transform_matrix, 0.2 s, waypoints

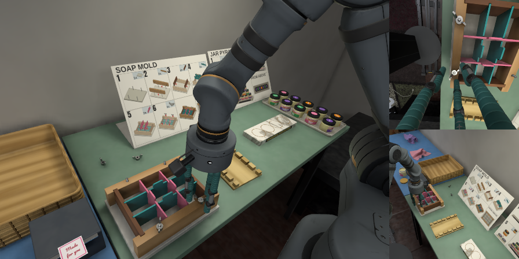R 362 -43 86, 0 0 -100, 78 62 1, 44. Base. Camera 163 255 539, 52 -64 -57, -74 -67 8
matrix: -0.620 0.785 0.003 0.362 0.785 0.620 0.005 -0.043 0.002 0.006 -1.000 0.086; gripper: 0.044
base: 0.000 0.000 0.000

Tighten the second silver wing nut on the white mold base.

matrix: -0.925 0.380 0.003 0.362 0.380 0.925 0.000 -0.043 -0.002 0.001 -1.000 0.086
